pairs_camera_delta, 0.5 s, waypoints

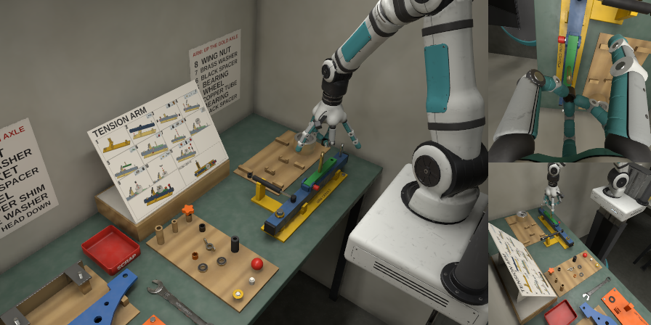R 258 -66 1311, -2 79 62, -10 -62 78, 14, tips 0 -16 131, 90 -29 145, 9 12 132, -9 12 132, -100 -33 140. Base. Camera 953, 2 -79 -61

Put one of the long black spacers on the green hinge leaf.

position x=-1 y=+42 z=+31 rotation rx=-0.6 ry=+0.5 rz=-0.7 grip=-14 thumb thumb_x=+0 thumb_y=+8 thumb_z=-6 index index_x=+0 index_y=+0 index_z=+0 middle middle_x=-4 middle_y=-7 middle_z=-5 ring ring_x=+6 ring_y=-6 ring_z=-5 little little_x=+0 little_y=+0 little_z=+0 | base forward=+0 left=+0 turn_left=+0.0
